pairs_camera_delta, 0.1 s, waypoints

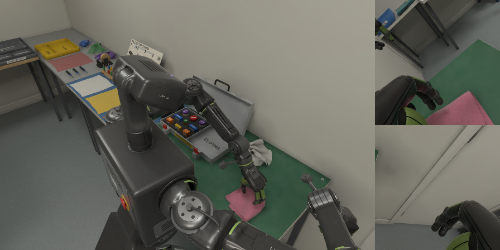R 473 339 821, 2 79 62, 98 -13 13, 40, tips 15 19 124, 23 75 125, 7 75 125, -10 40 66, -21 39 59. L 255 289 1011, 2 78 62, -60 -48 63, 46, tips 15 -16 124, 24 -77 125, 6 -77 125, -10 -40 66, -21 -39 59. Base. Camera 937, -2 -79 -62

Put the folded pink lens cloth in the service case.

R: position x=+0 y=+0 z=+0 grip=+1 thumb thumb_x=+0 thumb_y=+0 thumb_z=+0 middle middle_x=+0 middle_y=+0 middle_z=+0 ring ring_x=+0 ring_y=+0 ring_z=+0 little little_x=+1 little_y=+0 little_z=-1 | L: position x=+15 y=+33 z=+5 rotation rx=-0.5 ry=-1.0 rz=-1.4 grip=-1 thumb thumb_x=+0 thumb_y=+0 thumb_z=+0 index index_x=+0 index_y=+0 index_z=+0 middle middle_x=+0 middle_y=+0 middle_z=+0 ring ring_x=+0 ring_y=+0 ring_z=+0 little little_x=+0 little_y=+0 little_z=+0 | base forward=+0 left=+0 turn_left=+0.0
